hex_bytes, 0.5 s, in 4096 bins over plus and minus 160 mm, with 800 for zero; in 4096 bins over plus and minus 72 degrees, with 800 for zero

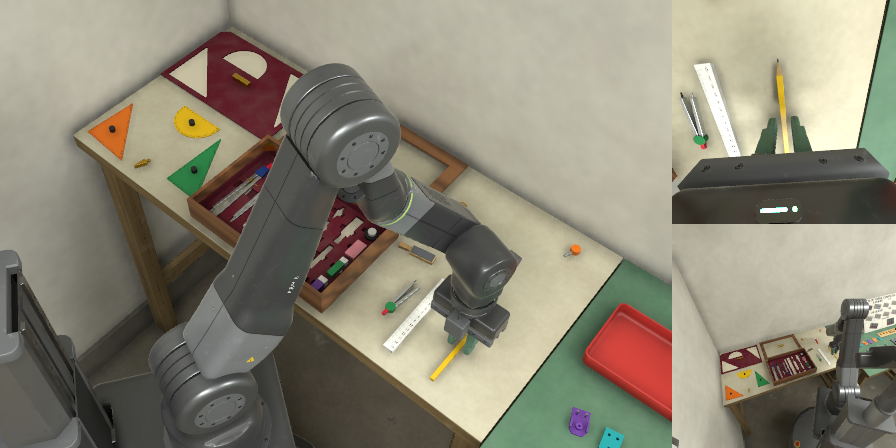R 209 1129 627, 0 100 -1, 76 0 -65, 20. Base. Camera 1148, 0 79 61, 100 0 0

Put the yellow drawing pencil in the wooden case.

7FB7FC82B8027FD800FFF800800800
